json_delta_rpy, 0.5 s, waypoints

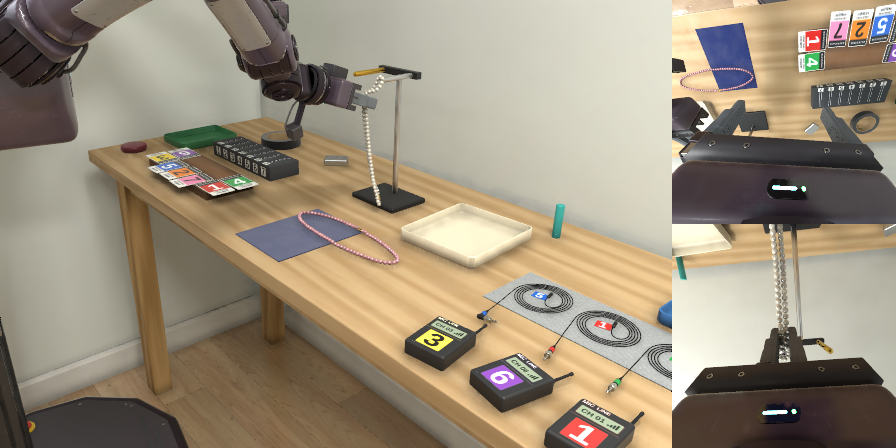R 641 -169 237, 92 19 -35, -21 98 0, 13. L 512 7 291, 0 0 -100, 0 100 0, 110. Camera 48 -1183 506, 42 81 -41, 89 -46 0

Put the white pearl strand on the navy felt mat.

{"right": {"position": {"x": -161.8, "y": 2.2, "z": 47.0}, "rotation": {"roll": -4.5, "pitch": 15.2, "yaw": 17.2}, "grip": 0.00}, "left": {"position": {"x": -0.4, "y": 0.2, "z": 0.3}, "rotation": {"roll": -0.1, "pitch": -0.1, "yaw": 0.0}}}
